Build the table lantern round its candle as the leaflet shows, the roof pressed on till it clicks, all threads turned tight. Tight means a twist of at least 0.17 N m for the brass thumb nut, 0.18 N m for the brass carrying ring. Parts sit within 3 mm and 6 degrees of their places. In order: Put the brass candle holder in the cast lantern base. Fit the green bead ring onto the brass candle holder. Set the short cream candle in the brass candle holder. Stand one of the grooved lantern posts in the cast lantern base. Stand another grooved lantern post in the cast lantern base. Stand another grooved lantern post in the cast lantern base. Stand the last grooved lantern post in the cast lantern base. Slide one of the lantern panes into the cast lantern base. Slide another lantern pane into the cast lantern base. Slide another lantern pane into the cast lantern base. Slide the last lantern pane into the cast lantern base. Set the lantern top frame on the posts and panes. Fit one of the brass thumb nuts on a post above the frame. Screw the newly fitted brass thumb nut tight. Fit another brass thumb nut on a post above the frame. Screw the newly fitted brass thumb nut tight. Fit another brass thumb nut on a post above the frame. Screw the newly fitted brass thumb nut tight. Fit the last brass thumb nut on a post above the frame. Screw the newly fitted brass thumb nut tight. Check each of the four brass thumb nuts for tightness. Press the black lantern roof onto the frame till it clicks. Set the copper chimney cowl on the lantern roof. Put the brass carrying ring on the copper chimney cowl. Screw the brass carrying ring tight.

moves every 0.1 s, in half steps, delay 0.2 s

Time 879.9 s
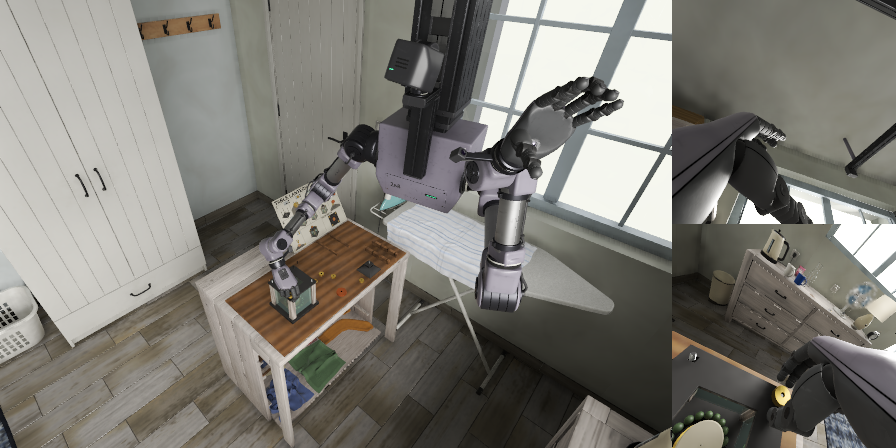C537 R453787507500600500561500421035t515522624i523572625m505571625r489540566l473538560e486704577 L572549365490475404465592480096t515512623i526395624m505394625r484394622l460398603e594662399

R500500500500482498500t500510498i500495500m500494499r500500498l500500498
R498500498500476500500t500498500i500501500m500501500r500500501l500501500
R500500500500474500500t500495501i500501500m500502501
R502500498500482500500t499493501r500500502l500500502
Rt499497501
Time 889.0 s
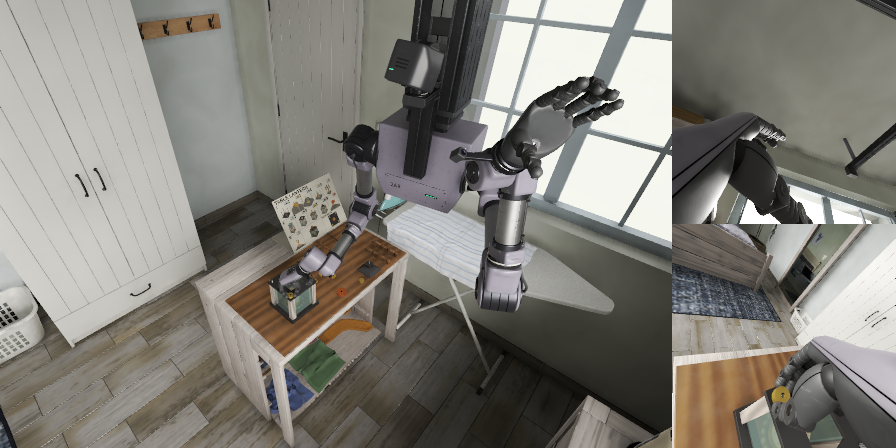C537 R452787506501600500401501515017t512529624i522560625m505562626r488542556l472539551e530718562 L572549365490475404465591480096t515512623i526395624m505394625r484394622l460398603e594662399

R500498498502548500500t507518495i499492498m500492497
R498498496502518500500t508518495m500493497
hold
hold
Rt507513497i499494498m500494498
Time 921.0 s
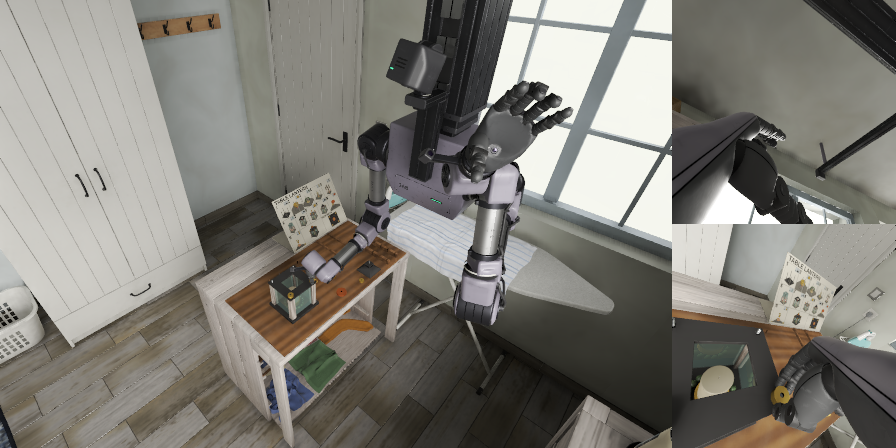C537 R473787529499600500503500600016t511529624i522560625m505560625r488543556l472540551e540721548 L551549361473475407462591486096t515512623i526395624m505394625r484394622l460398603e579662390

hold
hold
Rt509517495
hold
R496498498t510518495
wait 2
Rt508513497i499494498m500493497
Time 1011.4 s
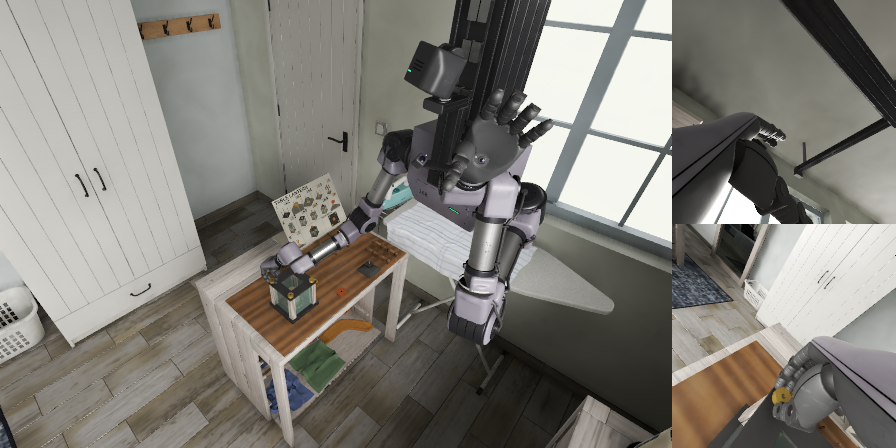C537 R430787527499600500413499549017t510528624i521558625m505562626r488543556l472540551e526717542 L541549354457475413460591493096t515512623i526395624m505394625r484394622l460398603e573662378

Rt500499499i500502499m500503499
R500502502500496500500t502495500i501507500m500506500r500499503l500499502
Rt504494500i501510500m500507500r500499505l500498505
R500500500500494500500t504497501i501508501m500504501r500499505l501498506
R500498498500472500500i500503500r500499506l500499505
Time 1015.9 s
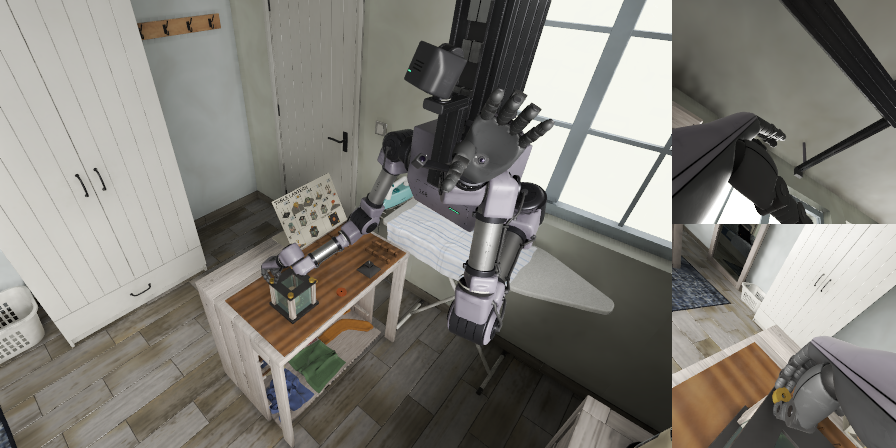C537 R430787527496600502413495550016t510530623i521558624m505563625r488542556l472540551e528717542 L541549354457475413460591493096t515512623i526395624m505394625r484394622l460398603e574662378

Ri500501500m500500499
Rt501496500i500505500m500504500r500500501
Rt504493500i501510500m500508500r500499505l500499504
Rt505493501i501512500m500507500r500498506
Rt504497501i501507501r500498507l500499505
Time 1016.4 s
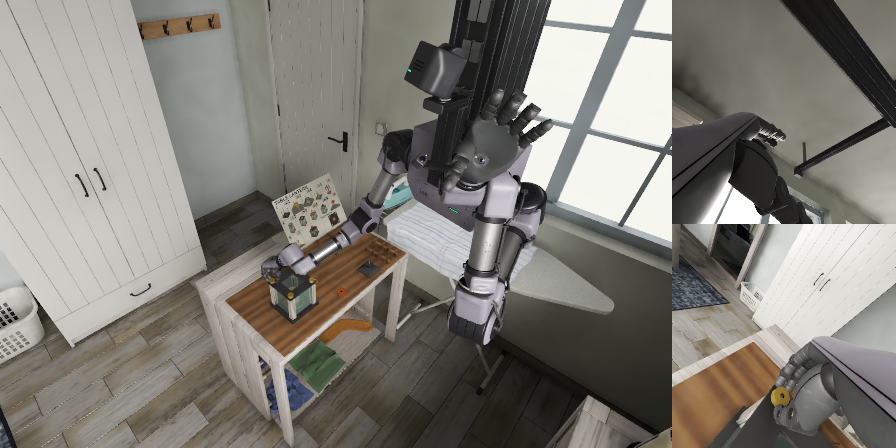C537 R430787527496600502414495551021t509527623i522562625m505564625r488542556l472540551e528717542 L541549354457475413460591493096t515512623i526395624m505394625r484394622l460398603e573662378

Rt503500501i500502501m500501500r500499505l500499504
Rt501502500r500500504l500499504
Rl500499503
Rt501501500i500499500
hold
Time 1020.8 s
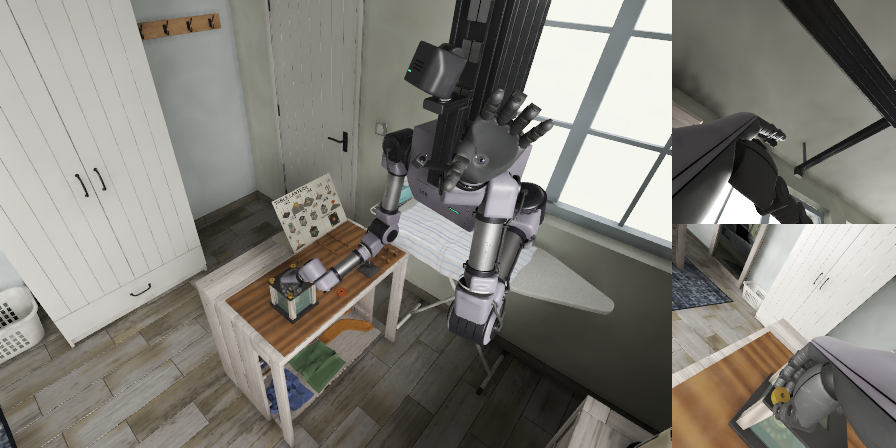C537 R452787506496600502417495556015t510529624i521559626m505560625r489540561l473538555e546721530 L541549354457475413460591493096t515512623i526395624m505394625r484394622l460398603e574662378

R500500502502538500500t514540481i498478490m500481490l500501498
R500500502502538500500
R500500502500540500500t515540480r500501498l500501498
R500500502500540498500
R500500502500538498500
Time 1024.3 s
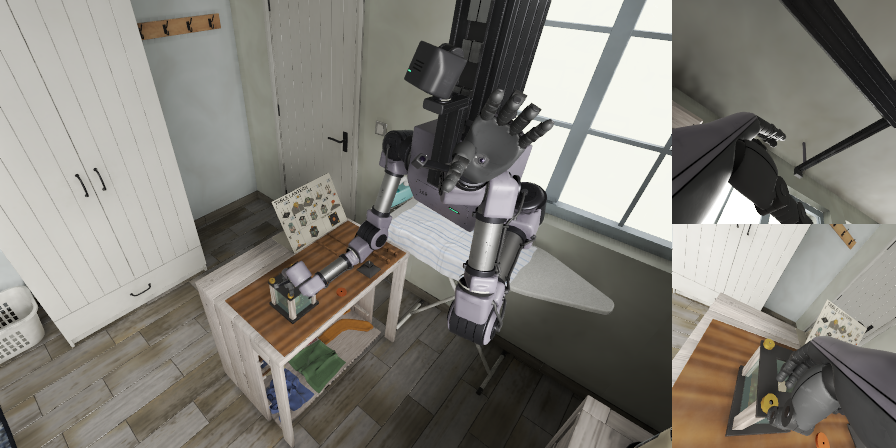C537 R452778508498600504463496593034t515523625i523571625m505571626r489540566l473537559e535718519 L541549354457475413460591493096t515512623i526395624m505394625r484394622l460398603e574662378

R557498559498424498500
R557512557498422498500
R553518555498426498500
R545534547498440498500
R531548533498456498500
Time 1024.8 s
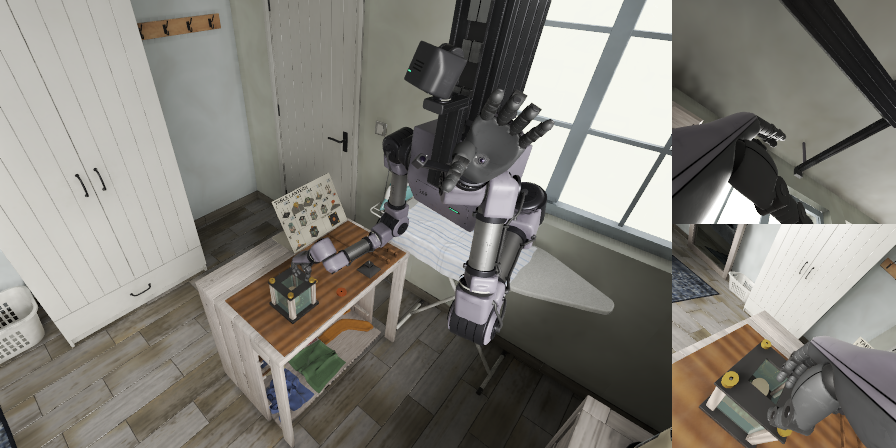C537 R466773521499600501416499554034t515523625i523571625m505571626r489540566l473537559e560720546 L541549354457475413460592493096t515512623i526395624m505394625r484394622l460398603e574662378

R518550518498476498500
R506542506498492500500
R500532500
R500524500500500500500
R500514500
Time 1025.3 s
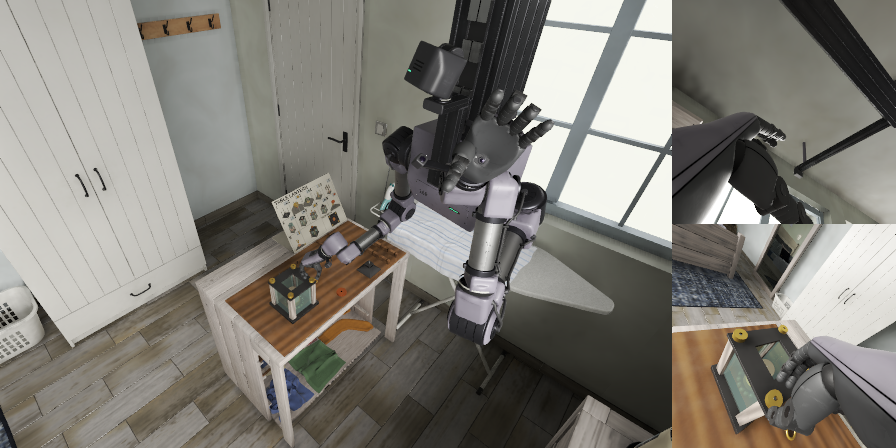C537 R473784528500600500403500523034t515523625i523571625m505571626r489540566l473537559e567716561 L541549354457475413460592493096t515512623i526395624m505394625r484394622l460398603e574662378

hold
R500500500
hold
hold
R502500500502500506500t500503500i500498500m500497500
R502498500504500510500t500506500i500495500m500494500
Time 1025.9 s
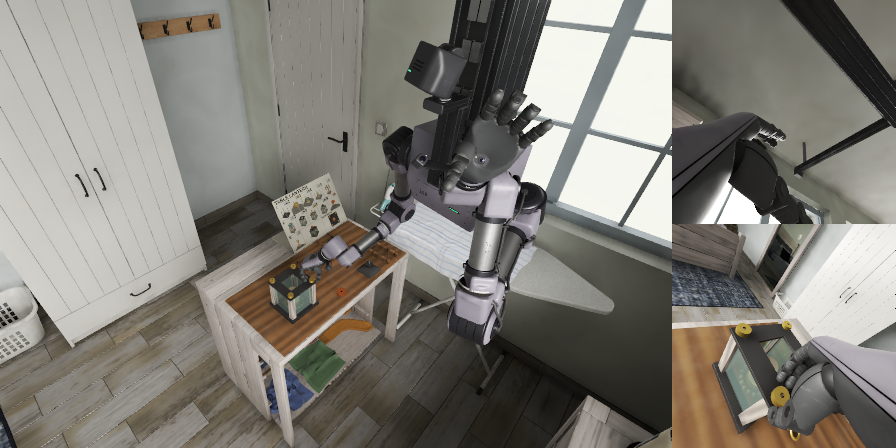C537 R473787528500600500403500523034t515523625i523571625m505571626r489540566l473537559e566717560 L541549354457475413460591493096t515512623i526395624m505394625r484394622l460398603e574662378

R504500498i500495500
Rt500506500i499495500m500494500
Rt500505500i499495500m500494500
Rt500500499i499495500m500494500
R500500500500502500500i499494500m500499500
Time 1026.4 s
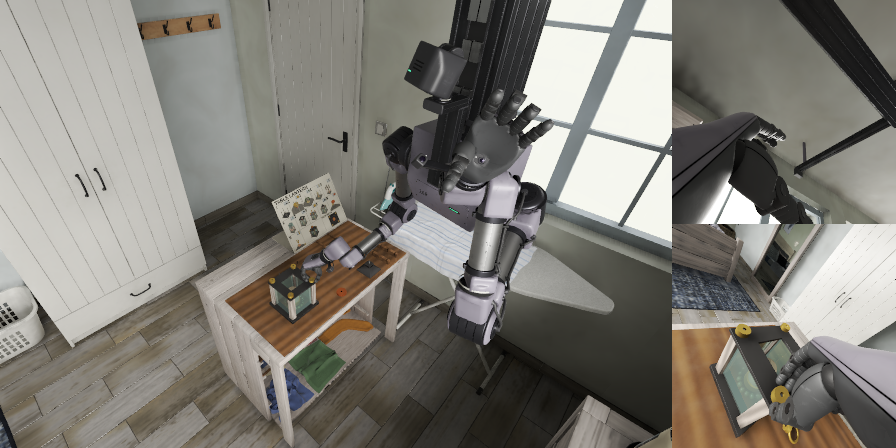C537 R473787528496600501403496523023t515528625i522566625m505565626r489540566l473537559e568717559 L541549354457475413460592493096t515512623i526395624m505394625r484394622l460398603e574662378

Ri499494500m500499499
R500500500t501510498i500497498m500494497
R500500500500502500500t502524493i499491496m500487494r500501498l500501498
R500500500500516500500t504533488i499486494m500483493r500500497l500500497
R500500500500530500500t503529489i499487495m500485493
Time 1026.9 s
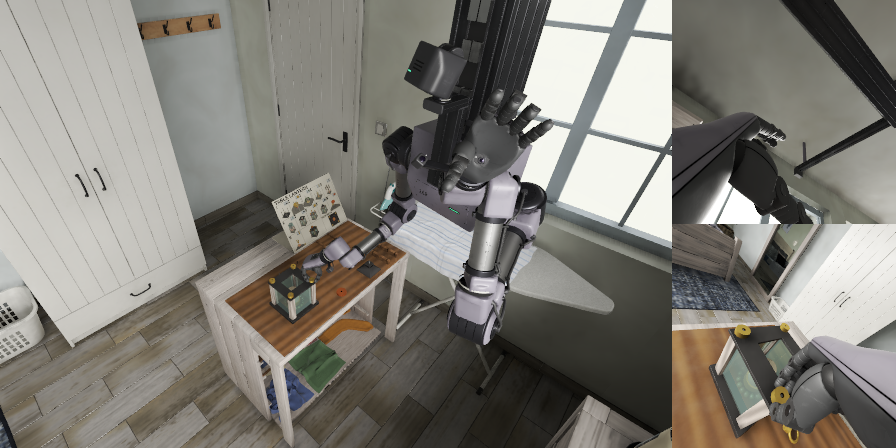C537 R473787528496600501403495524019t515528624i522561626m505562626r489540566l473537559e568717559 L541549354457475413460591493096t515512623i526395624m505394625r484394622l460398603e574662378

R500500500500536500500i499487495r500500497l500500498
R500500502500540500500t505530488i499486495m500483492r500500497l500500498
R498500502500540500500t507533486i499484494m500481491l500500498
R500500502500538500500t509537483i499483493m500479490r500500497l500500498
R500500504502538500500t511539481i499483493m500479489l500501498
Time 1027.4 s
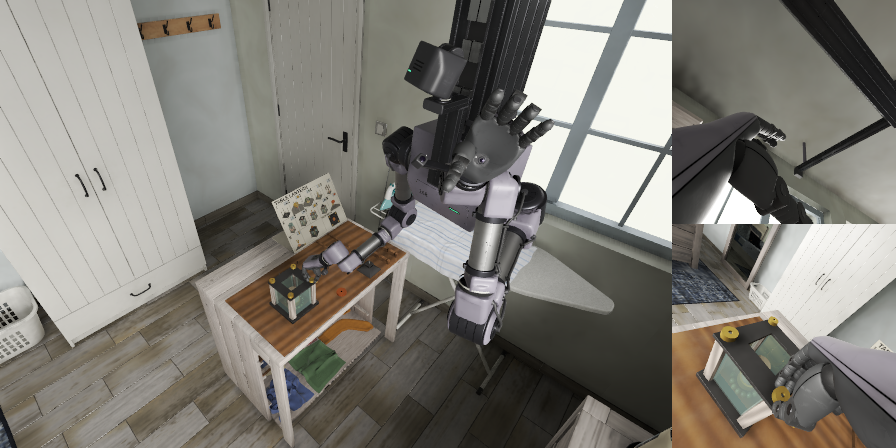C537 R473787528496600502412496547015t511531624i522560625m505562626r489540561l473538556e567719553 L541549354457475413460591493096t515512623i526395624m505394625r484394622l460398603e574662378

R500500504502540500500r500501497l500501498
R502500504502540500500t513539481l500501498
R502500504500538500500
R502500504500538498500t514538481m500478489r500501499l500501499
R502500506500540498500
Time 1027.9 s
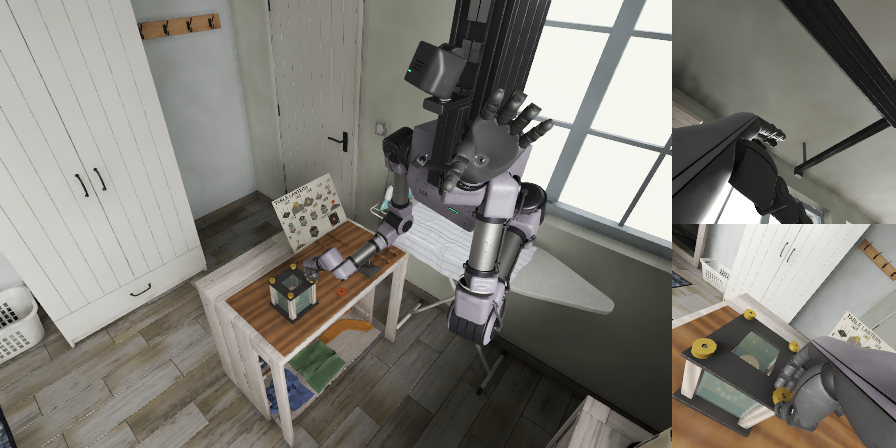C537 R472787528496600503434495575014t509531624i521559625m505562626r488541557l473539552e562720544 L541549354457475413460591493096t515512623i526395624m505394625r484394622l460398603e574662378

R502500506502540500500
R502500504502538500500t515539481r500501499l500501499
R504500504500526498500
Rt517539481i499482492
hold
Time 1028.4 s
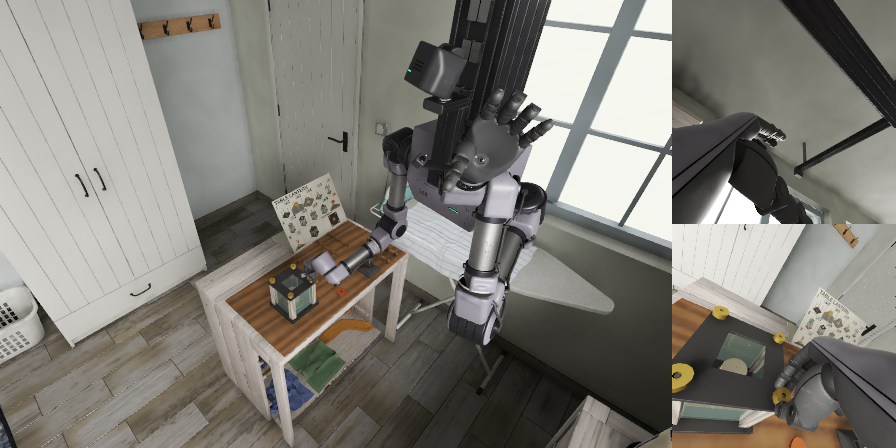C537 R472787528498600504462495592014t508531624i522559625m505561626r488542556l472540551e555721538 L541549354457475413460591493096t515512623i526395624m505394625r484394622l460398603e573662378

hold
R498500500496500500500t509521493i499490496m500490495
R498500500492500498500t499500500i500499500m500499500
R498500500494500498500i500501500m500501500
R498500500498500498500t500499500
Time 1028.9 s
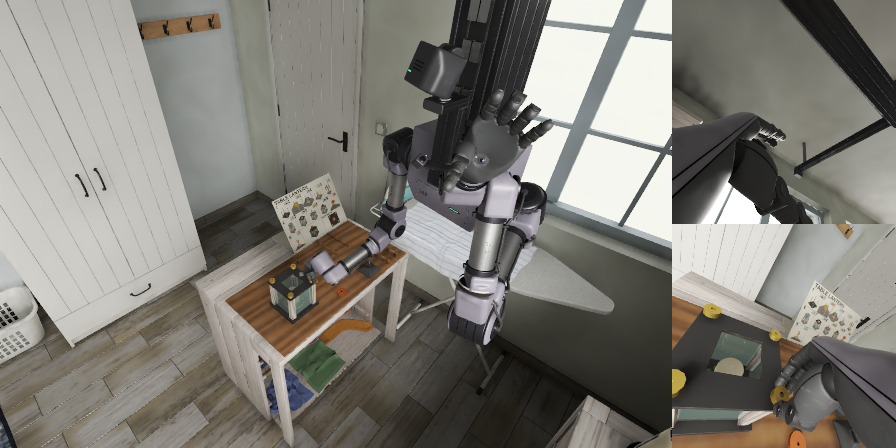C537 R473787529499600502465498594015t510530624i522560625m505560626r488543556l472540551e554721538 L541549354457475413460592493096t515512623i526395624m505394625r484394622l460398603e574662378

R500500500i500501500m500501500
R500500500500498500500t502500500i500501500m500501500
R500500500t502496500i500505500m500505500r500500501
R500500500500498500500t504494500i501509500m500509499r500498505l500499504
R500500500500498500500t505494500i501507500m500507500r500497506
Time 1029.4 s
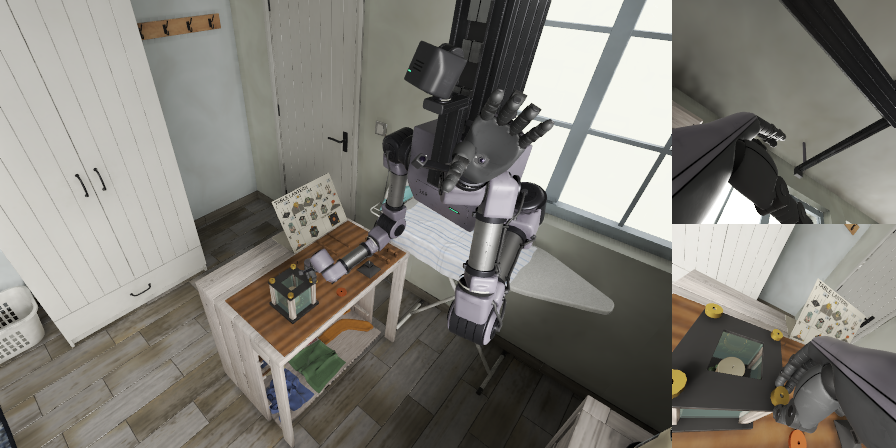C537 R473787529500600500464500593020t509527624i522562625m505562626r488543556l472540551e554721540 L541549354457475413460592493096t515512623i526395624m505394625r484394622l460398603e574662378

R500500500500492500500t504498500m500504500r500498507l500499504
R500500500500472500500t502501500r500499505l500499504
R500500500500448500500r500500504l500499504
R502500500500430500500l500499504
R500500500498426500500
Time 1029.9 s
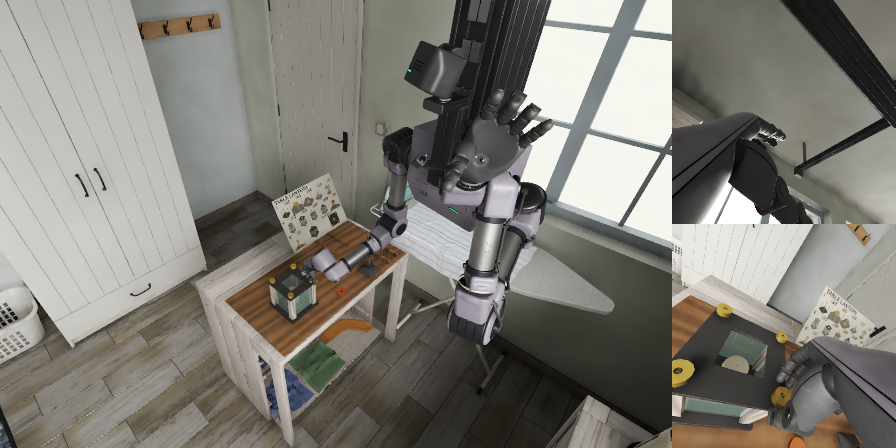C537 R472787529500600500451500587032t515523624i523570625m505570626r489540564l473539556e556721541 L541549354457475413460591493096t515512623i526395624m505394625r484394622l460398603e574662378

R500500500498450500500
R500498500500480502500
hold
hold
hold
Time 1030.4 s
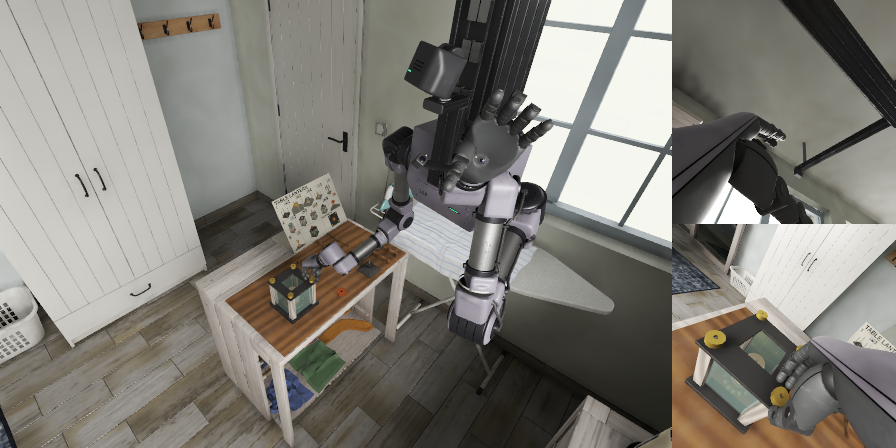C537 R473787528500600500419500559032t515523624i523570625m505570626r489540566l473538559e564719550 L541549354457475413460592493096t515512623i526395624m505394625r484394622l460398603e574662378

hold
R500502500502500502500t500501500i500498500m500498500
R500502498504500506500t500505500i500495500m500494500
hold
Rt500504500i500495500m500494500
R500500502t500504500i500495500m500494500
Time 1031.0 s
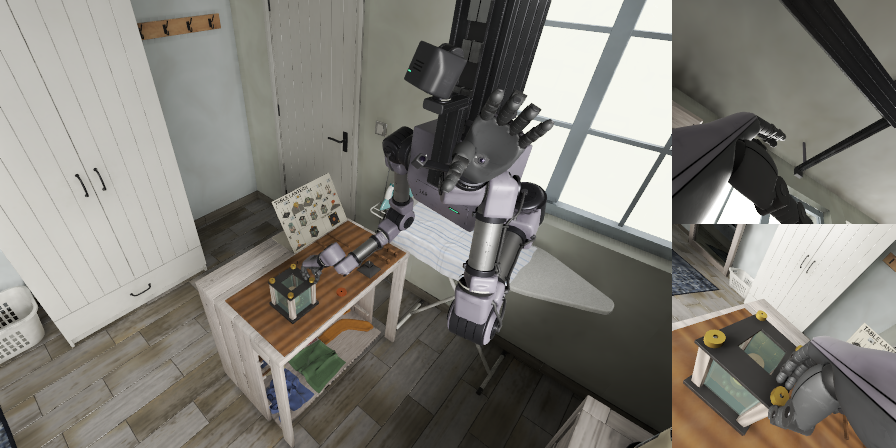C537 R473787529498600502420497559028t515525624i522568625m505568626r489540566l473538559e564719550 L541549354457475413460591493096t515512623i526395624m505394625r484394622l460398603e574662378

Rt500499500i500495500m500494500
R500500500500502500500i500495500m500499499
Ri500495500
Rt500501500i500498500m500497499
R502500500500502500500t501516496i499493497m500490497r500500499l500500499
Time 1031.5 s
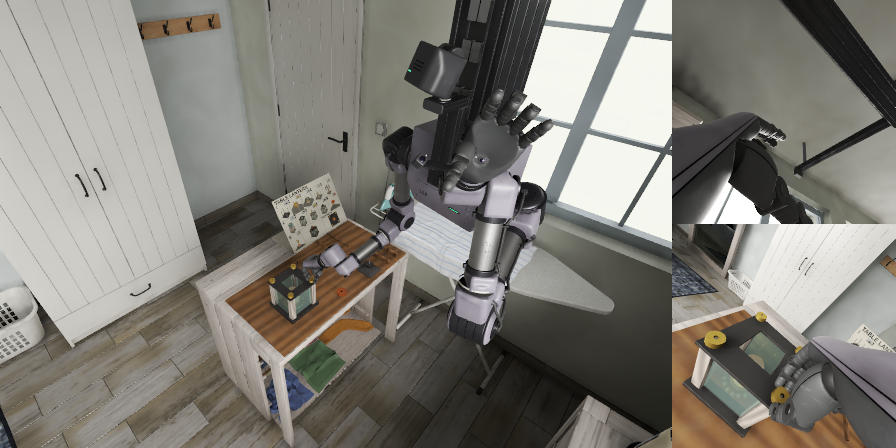C537 R472787528497600502420496560020t515527624i522561626m505562626r489540566l473538559e565719549 L541549354457475413460591493096t515512623i526395624m505394625r484394622l460398603e574662378

R502500500500512500500t503528491i499487495m500485494r500500497l500500497
R502502500500524500500t503531488i499485494m500483492
R500500500500532500500t504533486i499483493m500481490r500500497
R502500502502532500500t506536484i499482492m500479489r500500497l500500498
R502500502502532500500t507537482m500478488l500500498
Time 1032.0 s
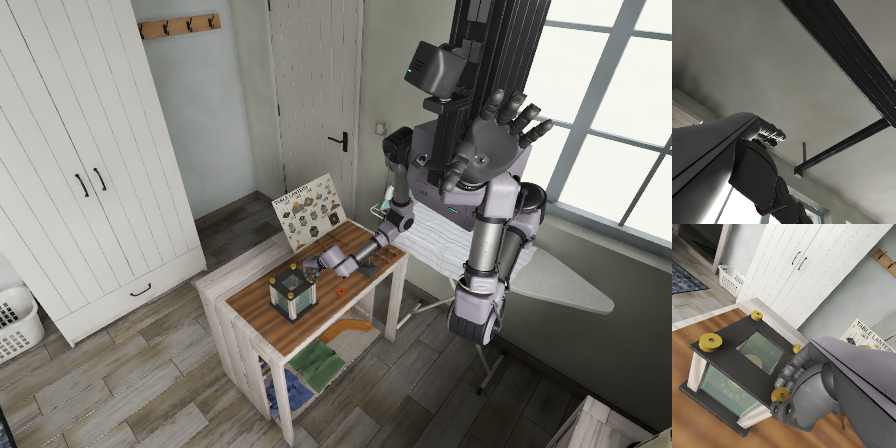C537 R472787528497600502426496567015t514530624i521559625m505561626r489540563l473538557e563720547 L541549354457475413460591493096t515512623i526395624m505394625r484394622l460398603e574662378

R502500502500532498500t508537482r500500497l500500498
R502500502500534498500t510537482r500501497l500501498
R502500502500534500500
R504500502502532500500r500501498l500501498
R504500504500530498500
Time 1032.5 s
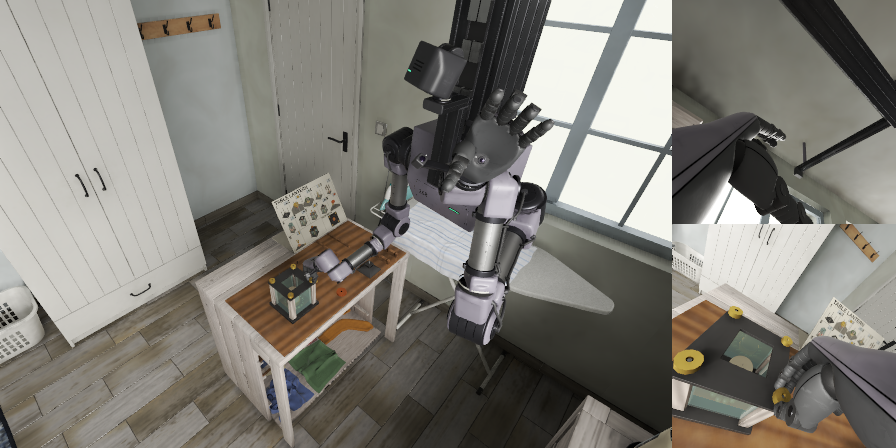C537 R472787528498600503448496585014t509530623i521558625m505561626r489540559l473538554e558721541 L541549354457475413460591493096t515512623i526395624m505394625r484394622l460398603e573662378

R504500504500520498500t515537483r500501498l500501498
R506500504t517537482m500477487
hold
Rt519538481i499485493r500501500
hold
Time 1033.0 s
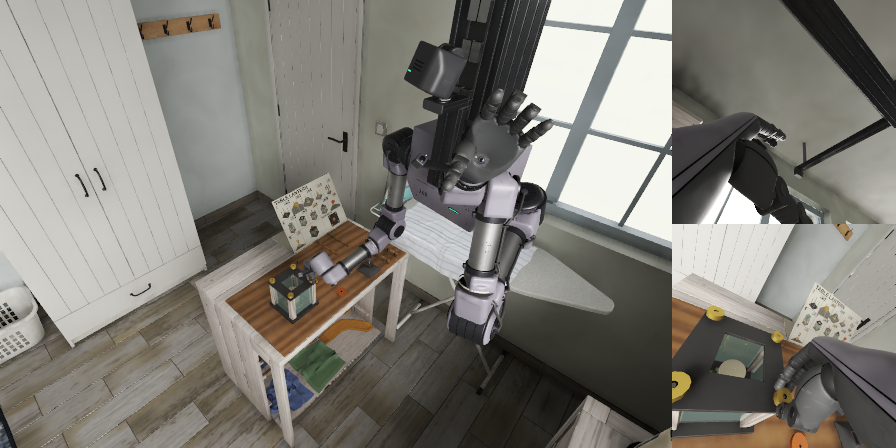C537 R472787528498600504465496594014t507530623i521556624m505562626r488542556l472540551e554721538 L541549354457475413460591493096t515512623i526395624m505394625r484394622l460398603e573662378

hold
Rt510521494i499492497m500488495
Rt499500500i500499500m500499500r500499500
Rt499500500i500500499m500501500
Rt499500500i500500499
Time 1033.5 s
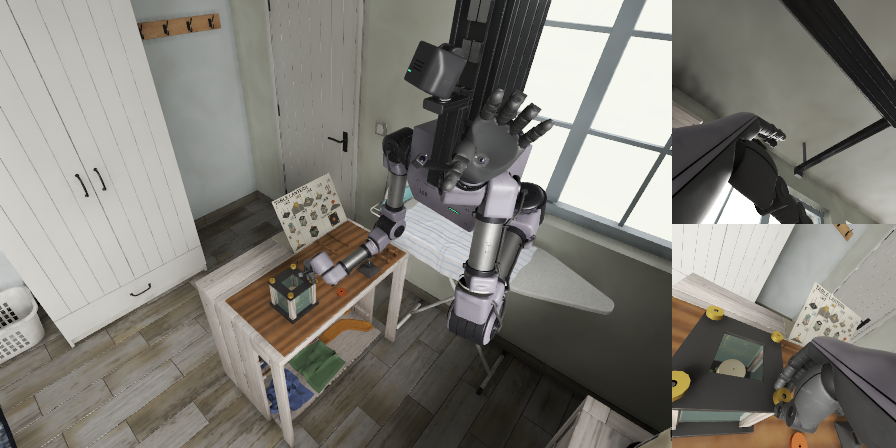C537 R472787528498600504465496594015t509530624i521557625m505562626r488543556l472540551e554721538 L541549354457475413460591493096t515512623i526395624m505394625r484394622l460398603e574662378

Rt501500499i500500499m500500499
R504500500500502500500i500499500m500501500
Rt501496499i500503500m500505500
Rt504493500i501509500m500508500r500499504l500499504
Rt505491501i501514500m500510500r500499505l501498505
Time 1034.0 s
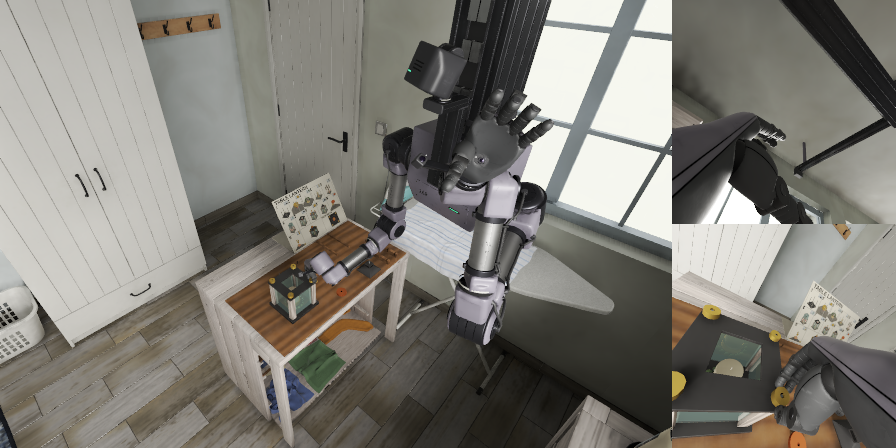C537 R473787529499600504466496594020t508527623i522561625m505563626r488542556l472540551e554721538 L541549354457475413460591493096t515512623i526395624m505394625r484394622l460398603e574662378

Rt505491501i501515500m500510499r500500507l501498506
R498500500t503495501i501509501m500507500r500499506l500499504
Rt502498501l500500503
Rm500501500r500499503l500500502
Rt501500500i500499500
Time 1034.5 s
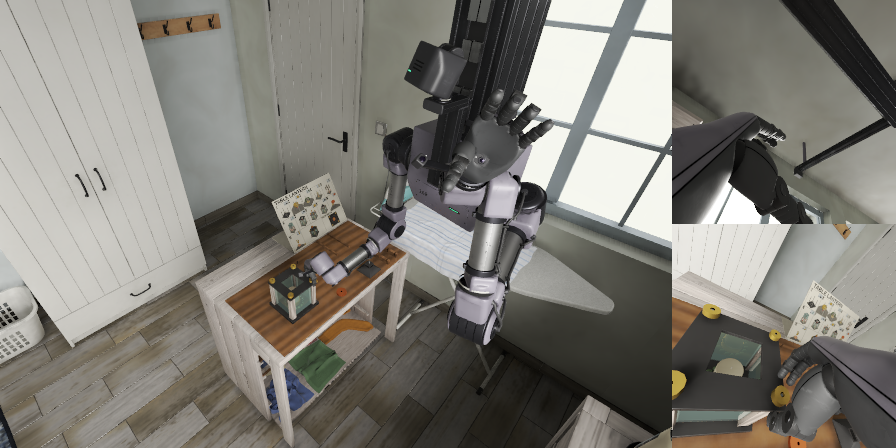C537 R473787529499600504466496594045t514517624i523578625m505577625r489541564l473538558e554721538 L541549354457475413460592493096t515512623i526395624m505394625r484394622l460398603e574662378

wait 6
R500492500
R500480500
R502462502
R508440506
R528438523500494498500
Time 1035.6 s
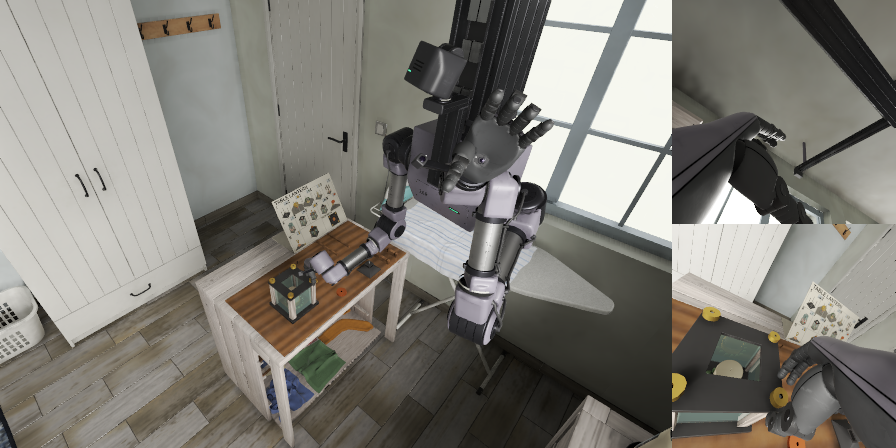C537 R473785529498600504466496594045t515517624i523577626m505577625r489540566l473538559e554721538 L541549354457475413460592493096t515512623i526395624m505394625r484394622l460398603e574662378

R561462549500488498500
R587492568500484498500
R595518574498482500500
R595532574498480500500
R597536576498480498500
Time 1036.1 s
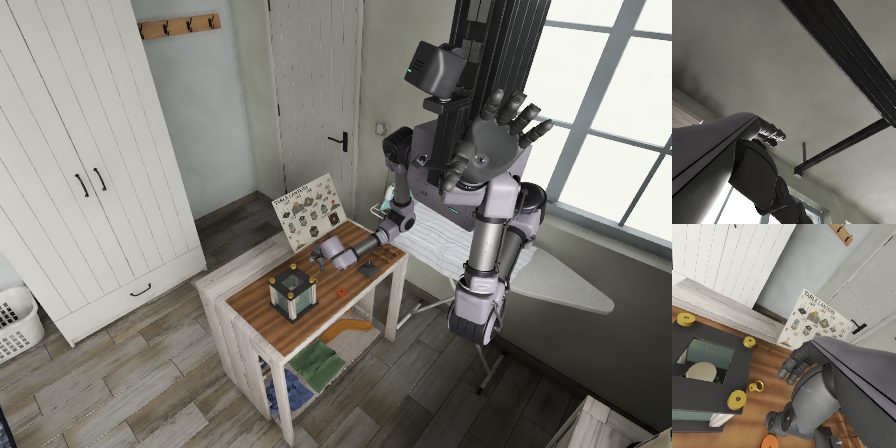C537 R484774538499600503459497591045t515517624i523577626m505577625r489540566l473538559e568719550 L541549354457475413460592493096t515512623i526395624m505394625r484394622l460398603e574662378

R597536574498480498500
R597536576498482500500
R597536574498482500500
R597536576498480500500
R595536576498480498500
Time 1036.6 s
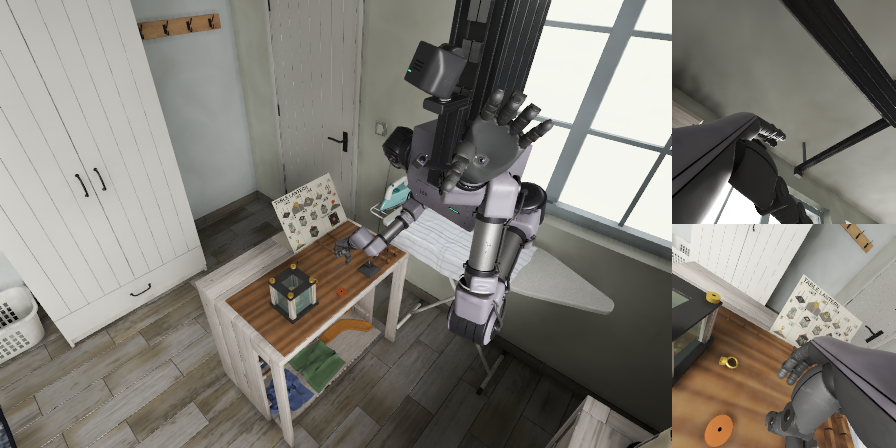C537 R509783558499600501444498583045t515517624i523577626m505577625r489540566l473538559e591704571 L541549354457475413460592493096t515512623i526395624m505394625r484394622l460398603e574662378

R595536576498482498500
R585540566498484500500
R571550553498486500500
R547552535
R520542516500496498500
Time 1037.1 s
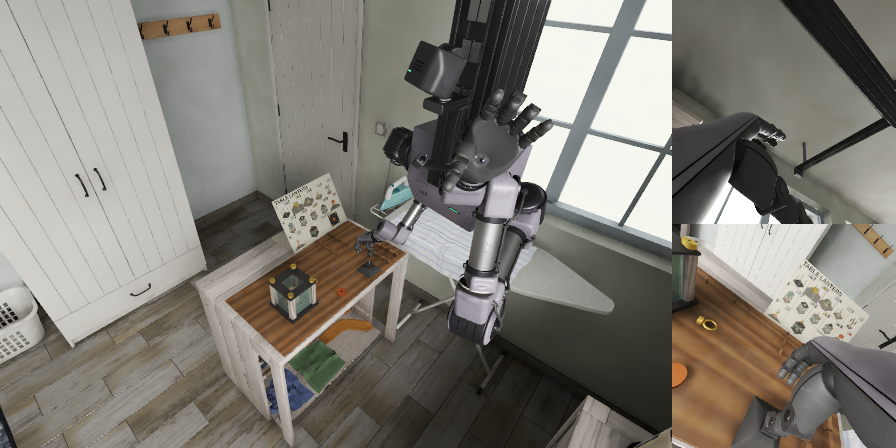C537 R534793577500600500430500572045t515517624i523577626m505577625r489540566l473538559e602687584 L541549354457475413460592493096t515512623i526395624m505394625r484394622l460398603e574662378

R504526504
hold
hold
hold
hold
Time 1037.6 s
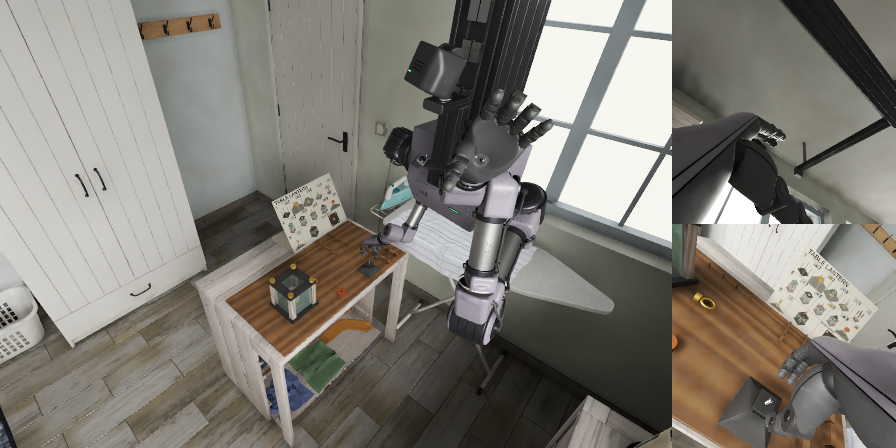C537 R541802582501600500427500569045t515517624i523577626m505577625r489540566l473538559e601688584 L541549354457475413460592493096t515512623i526395624m505394625r484394622l460398603e573662378

R500512500500500502500
R498526498
R498542498
R498552500
R500544500
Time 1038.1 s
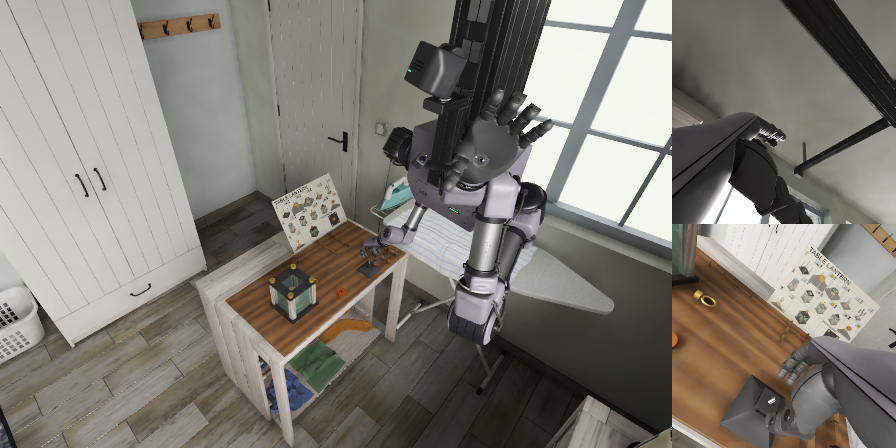C537 R540806582500600500427500569045t515517624i523577626m505577625r489540566l473538559e600690583 L541549354457475413460592493096t515512623i526395624m505394625r484394622l460398603e574662378

R500528500
R500512500
R500504500
hold
hold
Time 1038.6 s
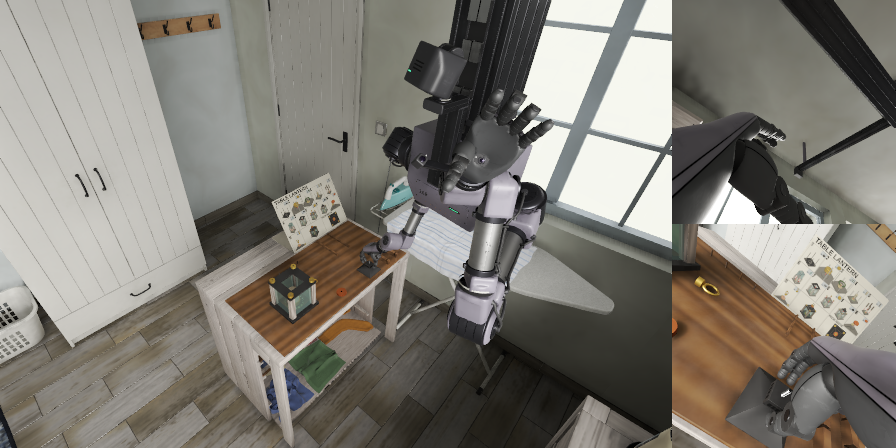C537 R540814582500600500427500569045t515517624i523577626m505577625r489540566l473538559e595696580 L541549354457475413460592493096t515512623i526395624m505394625r484394622l460398603e573662378

hold
Rt500503500i500496500m500497500
Rt500505500i499495500m500495500
Ri499494500m500495500
Rt500504500i499494500m500495500
Rt500504500i499494500m500495500
Rt500504500i499494500m500495500
Rt500504500i500499500m500495500
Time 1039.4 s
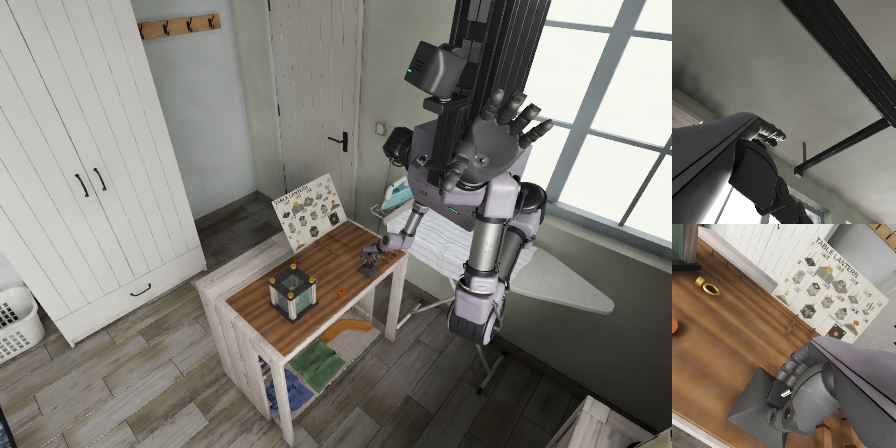C537 R540814582500600500427500569035t515521624i523570626m505571625r489540566l473538559e595696580 L541549354457475413460592493096t515512623i526395624m505394625r484394622l460398603e574662378

Rt500499500m500495500
Rt501510498i499493498m500496498r500500499l500500499
Rt502521494i499487496m500492496r500500497l500500498
Rt503530490i499484495m500488494l500500497
Rr500500497
R500492500r500500497l500500498
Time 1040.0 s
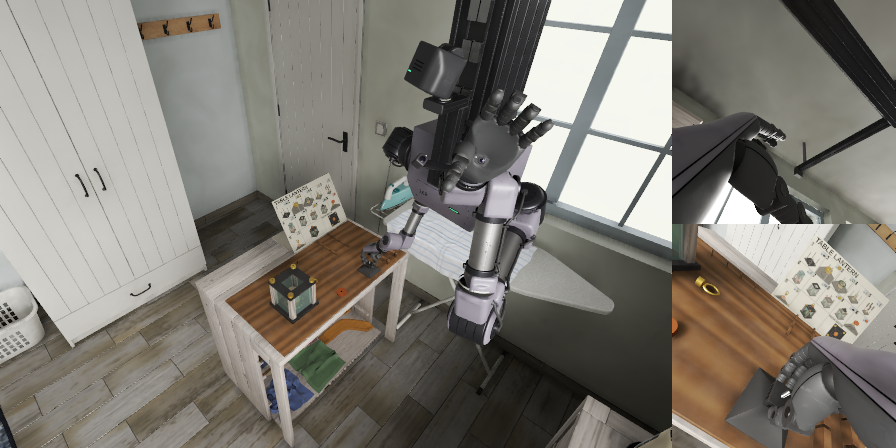C537 R540814582500600500427500569027t515524624i522566625m505566625r489540565l473538558e595696580 L541549354457475413460592493096t515512623i526395624m505394625r484394622l460398603e574662378

R500480500m500488495l500500498
R500458502r500500497l500500498
R500430502
R494406498500498500500r500501497l500501498
R486388492500492500500
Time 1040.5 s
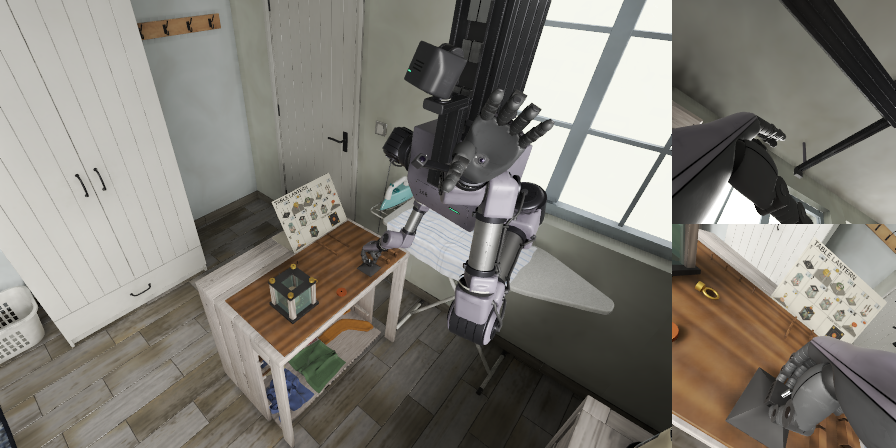C537 R540810582500600500427500569026t514525624i522566625m505566625r489540561l473538555e597693582 L541549354457475413460591493096t515512623i526395624m505394625r484394622l460398603e574662378

R464390479500482500500
R437406463500468502500r500501498l500501498
R411430448500456502500
R399456440500450500500
R395476436500448500500r500501499l500501499
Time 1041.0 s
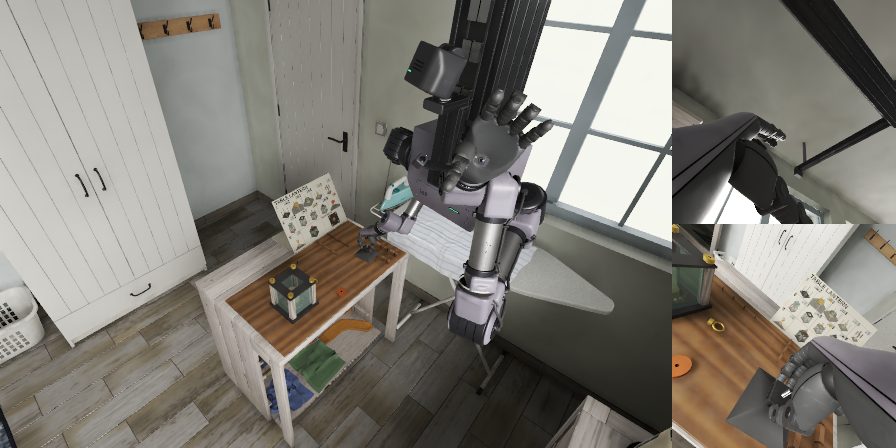C537 R533784577500600500419500559026t514525624i522566625m505566625r488541557l473539553e603678592 L541549354457475413460592493096t515512623i526395624m505394625r484394622l460398603e574662378

R391482432500444502500
R391482434500444502500
R391482434500444500500
R389482434500444500500
R391482434500444500500
